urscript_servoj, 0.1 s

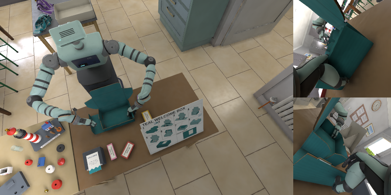R joints 74 52 -52 94 96 -54 -1, 613 -68 844, 20 16 -97, 40 89 23, 19, tips 14 17 92, 14 59 92, 5 38 64. L joints 63 68 -49 88 130 -57 -59, 603 223 796, 31 -14 -94, -7 98 -16, 10, tips 11 -26 104, 18 -47 104, 3 -49 104. Torso joints 136. Base. Camera 1029 251 1878, -44 10 -89, 29 96 -4
servoj([1.2990, 0.9111, -0.9011, 1.6460, 1.6681, -0.9360, -0.0243]) # right
rq_move(196) # right
set_thumb([0.014, 0.017, 0.092]) # right
set_index([0.014, 0.059, 0.092]) # right
set_middle([0.005, 0.038, 0.064]) # right
servoj([1.0942, 1.1795, -0.8505, 1.5335, 2.2660, -0.9943, -1.0282]) # left
rq_move(224) # left
set_thumb([0.011, -0.026, 0.104]) # left
set_index([0.018, -0.047, 0.104]) # left
set_middle([0.003, -0.049, 0.104]) # left
set_torso([0.136])
set_base([0.000, 0.000, 0.0000])

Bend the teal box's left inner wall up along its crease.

servoj([1.3011, 0.9065, -0.9000, 1.6437, 1.6635, -0.9306, -0.0150]) # right
rq_move(245) # right
set_thumb([0.018, 0.027, 0.088]) # right
set_middle([0.006, 0.036, 0.061]) # right
servoj([1.0739, 1.1632, -0.8435, 1.5212, 2.2647, -0.9817, -1.0657]) # left
rq_move(255) # left
set_thumb([0.014, -0.042, 0.099]) # left
set_index([0.018, -0.043, 0.102]) # left
set_middle([0.003, -0.049, 0.103]) # left
